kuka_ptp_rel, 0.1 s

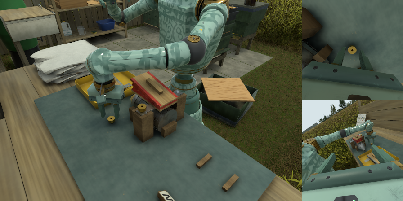R joints 55 36 -22 124 -96 77 -33, 402 -58 1236, 5 98 -21, 99 -8 -13, 110. L joints 80 41 -73 60 -138 108 38, 594 361 939, 0 -1 -100, 82 -58 1, 42. Torso joints 341. Base. Camera 683 891 1397, -35 -71 -61, -90 44 0

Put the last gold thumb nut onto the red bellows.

L: PTP_REL {A1 -0.72, A2 -0.19, A3 0.15, A4 -0.25, A5 0.07, A6 -0.84, A7 0.31}
